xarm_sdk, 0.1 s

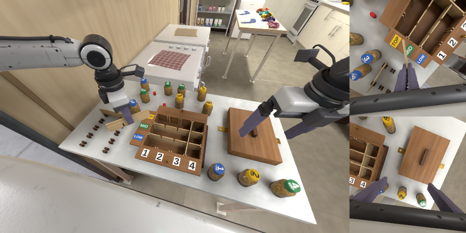R 397 -199 188, 11 2 -99, 21 -98 0, 128. L 379 269 119, 0 0 -100, -73 -68 0, 3. Base. Head 15 51. Camera 143 20 501, 61 16 -78, 26 -97 0
right.set_servo_cartesian([397.2, -199.0, 188.1, 179.9, -6.2, 11.8])
right.set_gripper_position(850)
left.set_servo_cartesian([378.6, 268.8, 118.7, -179.9, 0.0, -46.8])
left.set_gripper_position(20)
base.move(0.0, 0.0, 0.0)
head.move(14.9, 51.1)

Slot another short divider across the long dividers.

right.set_servo_cartesian([397.5, -199.2, 187.7, 180.0, -6.2, 11.8])
left.set_servo_cartesian([383.7, 229.9, 120.7, -180.2, -0.4, -37.3])
left.set_gripper_position(0)
base.move(-0.2, 0.1, 0.0)
head.move(14.8, 51.1)
